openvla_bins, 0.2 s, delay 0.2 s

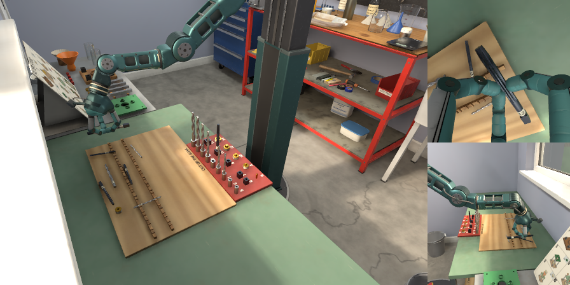R -395 -37 1017, -2 80 60, 47 -52 71, 6, tips 0 -7 136, 17 10 136, -6 4 136. Base. Camera 657, 1 -80 -60

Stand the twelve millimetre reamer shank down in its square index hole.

128 124 125 128 128 128 0 128 130 126 126 126 125 130 127 125 128 128 128
